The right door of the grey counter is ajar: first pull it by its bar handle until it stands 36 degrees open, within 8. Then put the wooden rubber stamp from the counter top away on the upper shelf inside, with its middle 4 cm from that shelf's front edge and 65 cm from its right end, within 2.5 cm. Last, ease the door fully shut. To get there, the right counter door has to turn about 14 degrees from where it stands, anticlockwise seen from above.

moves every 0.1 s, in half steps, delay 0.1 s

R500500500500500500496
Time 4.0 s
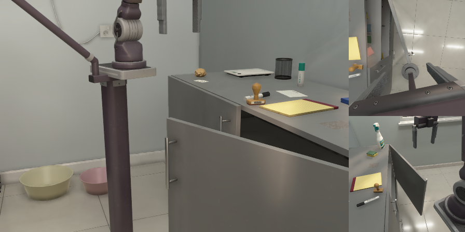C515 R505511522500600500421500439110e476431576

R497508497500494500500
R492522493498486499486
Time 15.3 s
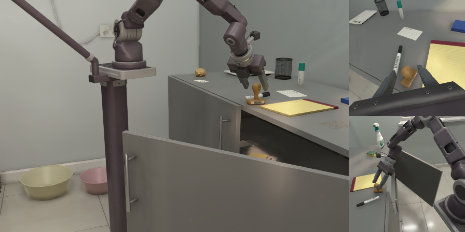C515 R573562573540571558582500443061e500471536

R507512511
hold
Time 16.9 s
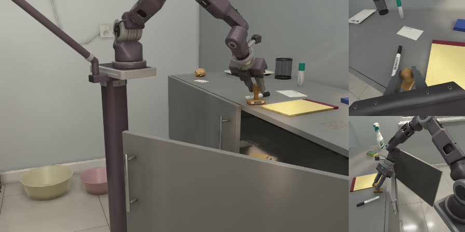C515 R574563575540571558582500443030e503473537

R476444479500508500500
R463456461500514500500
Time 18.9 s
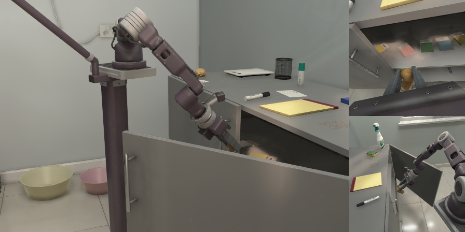C515 R550606539562570536550501414030e476507515

R576574537
R584556544
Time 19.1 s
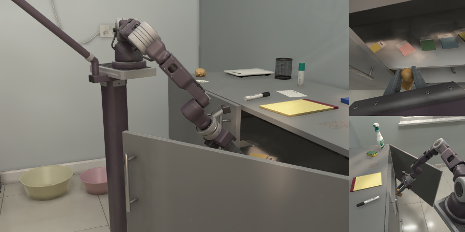C515 R556616541561570536550501414030e482516517

R584542544
R569528539
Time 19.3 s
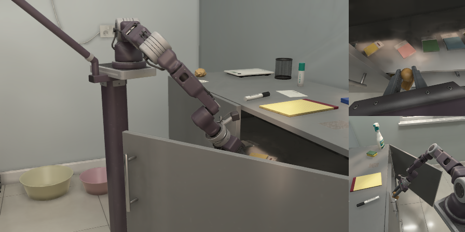C515 R564622546561570536550501414030e489523520

R550518528
R529508514
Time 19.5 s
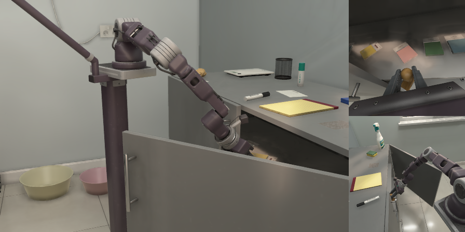C515 R571626550561571536550501413030e496526524

hold
hold
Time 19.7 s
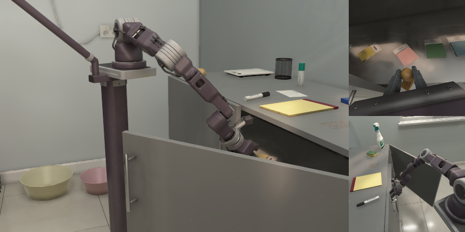C515 R574627551561571536550500413030e499528525

R500498500
hold
R507502505
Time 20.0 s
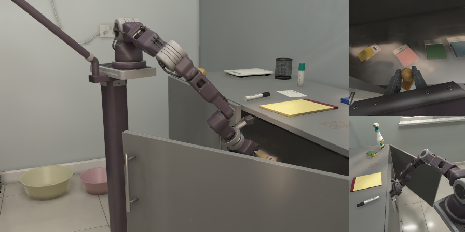C515 R574627552561570536550500413030e499528526

R518506510
R530512517
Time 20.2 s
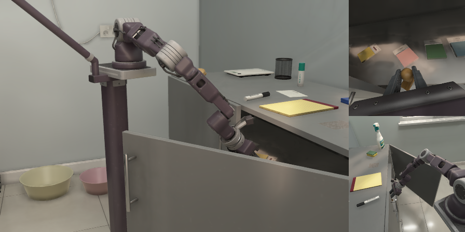C515 R574627552562570536550500413030e499528526

R538518520
R532524518
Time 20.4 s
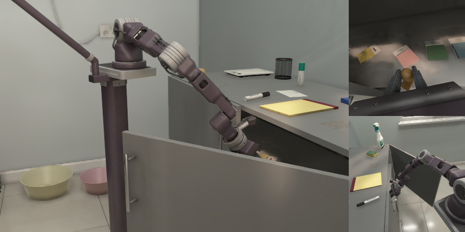C515 R578628554561570536550500413030e503530529

R519526511
R509524505
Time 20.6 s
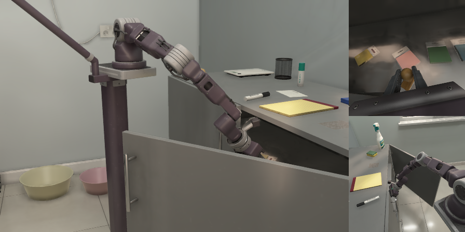C515 R581630555561570536550501413030e505532530

R503520503
R502512501
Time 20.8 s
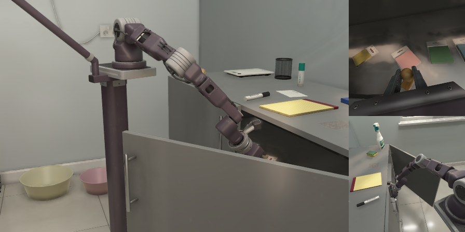C515 R582633556561570536550500413030e506534532

hold
hold
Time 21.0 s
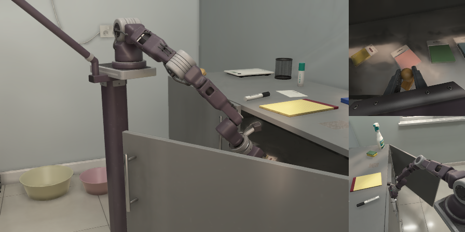C515 R582634556562570536550500413030e506536532

hold
R500502500500500500522
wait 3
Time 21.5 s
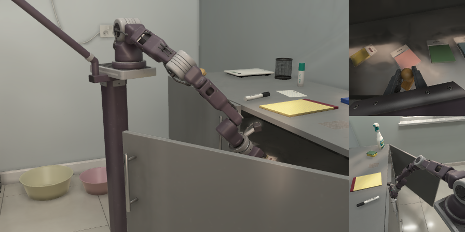C515 R582634556562570536550500413030e506536532

hold
hold
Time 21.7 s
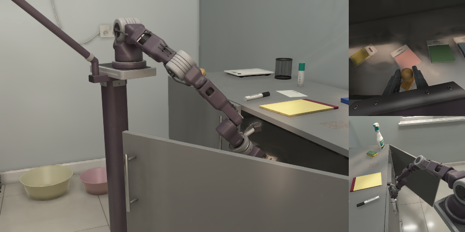C515 R582634556561570536550500413044e506536532

hold
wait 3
R489488494
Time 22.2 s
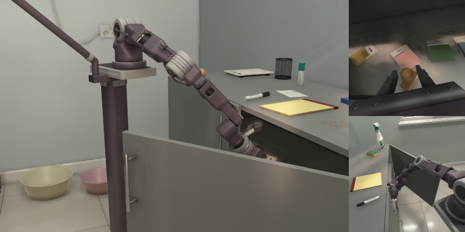C515 R582634556561570536550500413052e506536532

R479474488
R463456479
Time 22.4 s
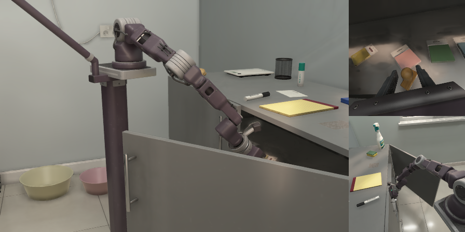C515 R581633555562570535550500413052e505535532

R450444472
R439430464
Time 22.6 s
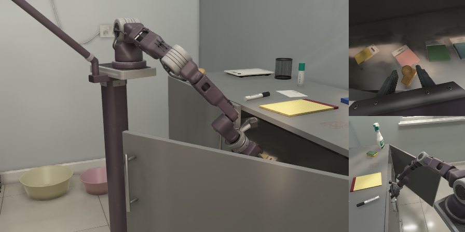C515 R577628553562570535550500413052e503531529

R431420461
R426416457499498502500e439408464
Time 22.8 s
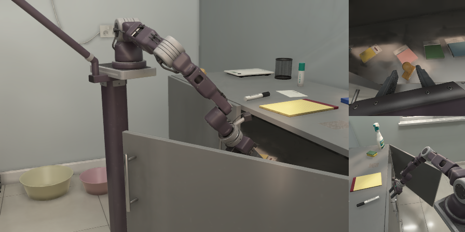C515 R571621549562570535549500413052e497525524

R424416456e440406471
R423416454499496504500e442404479
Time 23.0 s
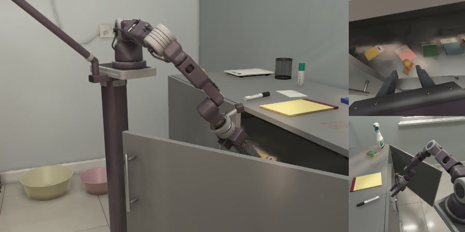C515 R564613545561571535550500413052e491516520

R425418455499496504500e443408488
R424420452498494506500e448406497
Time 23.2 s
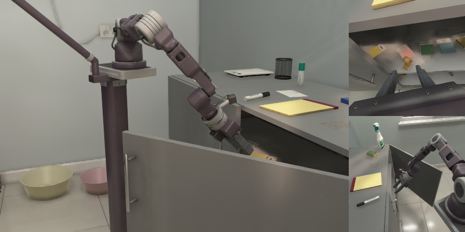C515 R556605541560572535550499414052e485507518

R422422451497492508500e452406504
R422422449496490511500e457408513
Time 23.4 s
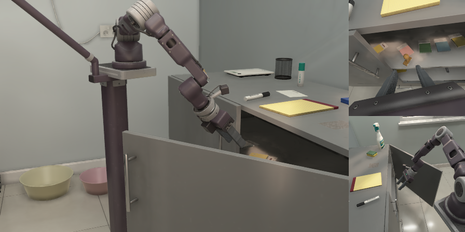C515 R549598536558573535552499414052e479498517

R421424447493490513497e462412518
R419424446493490513500e464416523
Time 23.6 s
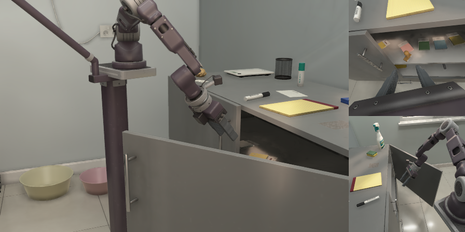C515 R541590531555576535554500416052e475489518

R419426446494490511500e465424526
R418426444492488512500e467432527
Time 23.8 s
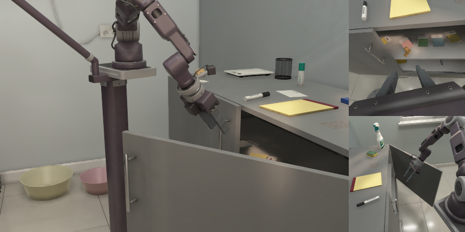C515 R533583526551579535557500418052e471480520

R417430441492488512496e467440527
R413436440492488512500
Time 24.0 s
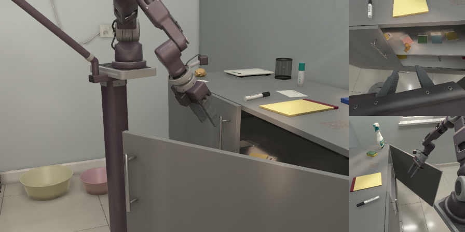C515 R524574519545582534560500420048e466470524

R409444438492488512500
R406452435491488514500
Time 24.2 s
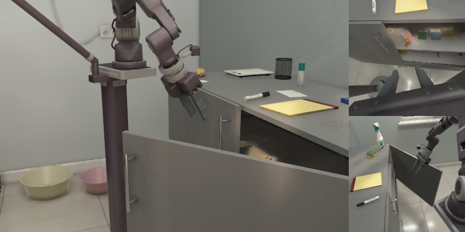C515 R515568513541585533563499423048e463466526

R402462434491488514500
R399470431489488513500
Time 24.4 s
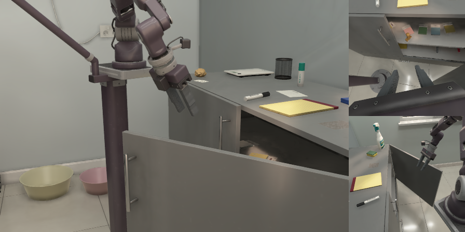C515 R506564507536588532566500425048e460465527

R399480431487488512497
R396490427486488514500
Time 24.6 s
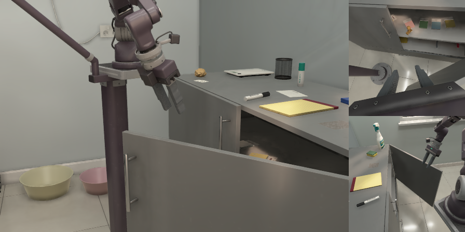C515 R498562502533590530568500427048e458464527

R396498427486486514500
R398506428486486514500
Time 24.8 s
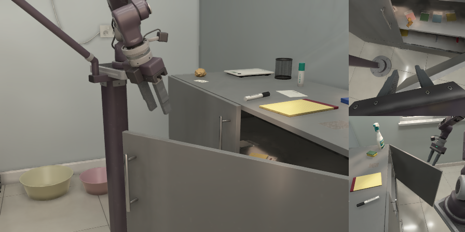C515 R488562495527592527571500430047e455465527

R403516432487488512500
R417538441490490511500
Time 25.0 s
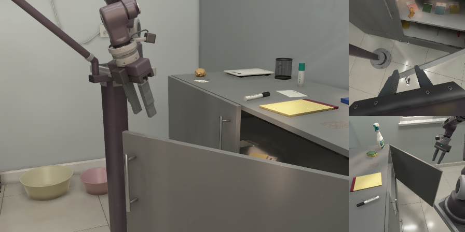C515 R479562488522594525574500433045e453467525

R432562451490492509500
R456590468
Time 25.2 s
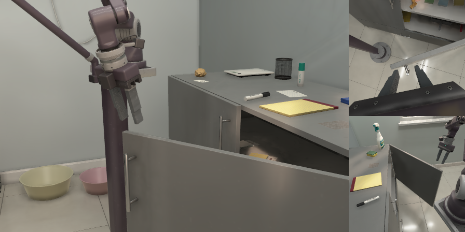C515 R470568482518596522577500436045e450474522

R477610481
R493618495497498501500
